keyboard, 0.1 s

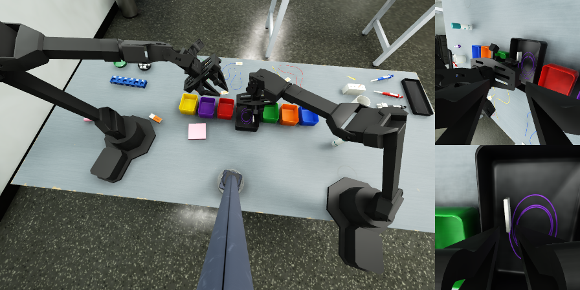R 160 604 395, 12 99 -2, -99 12 4, 16. L 14 435 375, 72 69 -1, -69 72 5, 36. Camera 1503, 0 93 38, 100 0 0

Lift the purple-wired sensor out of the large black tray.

R> d1 f4 s1
